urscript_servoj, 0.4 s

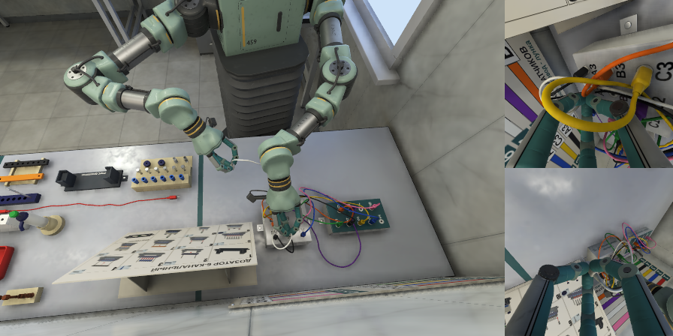R joints 68 68 -71 128 91 -67 35, 465 -220 151, 43 44 -79, 55 56 61, 4, tips 0 -8 143, 11 3 143, -11 4 143. L joints 84 -11 -99 50 74 -77 100, 695 -106 104, 63 2 -77, -77 -7 -63, 1, tips 0 3 146, 7 -8 148, -8 -9 150. Torso joints 351. Base. Camera 802 -242 777, -44 12 -89, 28 96 0
servoj([1.1870, 1.1832, -1.2418, 2.2415, 1.5869, -1.1715, 0.6068]) # right
rq_move(247) # right
set_thumb([0.000, -0.008, 0.143]) # right
set_index([0.011, 0.003, 0.143]) # right
set_middle([-0.011, 0.004, 0.143]) # right
servoj([1.4650, -0.1950, -1.7282, 0.8706, 1.2918, -1.3525, 1.7423]) # left
rq_move(254) # left
set_thumb([0.000, 0.003, 0.146]) # left
set_index([0.007, -0.008, 0.148]) # left
set_middle([-0.008, -0.009, 0.150]) # left
set_torso([0.351])
set_base([0.000, 0.000, 0.0000])

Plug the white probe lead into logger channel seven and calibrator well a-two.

servoj([1.1871, 1.1798, -1.2422, 2.2324, 1.5917, -1.1707, 0.5996]) # right
rq_move(234) # right
set_thumb([0.000, -0.008, 0.142]) # right
set_index([-0.017, 0.000, 0.124]) # right
set_middle([0.017, 0.000, 0.125]) # right
servoj([1.4378, -0.2133, -1.7270, 0.8028, 1.3021, -1.3159, 1.6840]) # left
rq_move(255) # left
set_thumb([0.000, 0.000, 0.145]) # left
set_index([0.000, -0.002, 0.144]) # left
set_middle([0.002, 0.001, 0.144]) # left
set_base([0.000, 0.000, -0.0002])
